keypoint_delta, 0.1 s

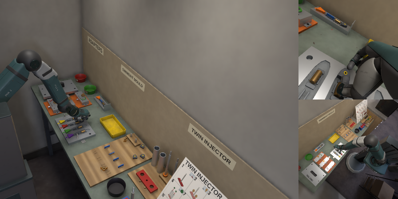R -318 1043 1202, -11 97 20, 84 -2 54, 9, tips 18 29 107, 18 63 109, 6 44 63. Base. Camera 1069, 7 57 82, 99 -12 0

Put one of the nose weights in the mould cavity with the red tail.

R500502500508500505492500495t500505497i501493497m500500500 B500500500
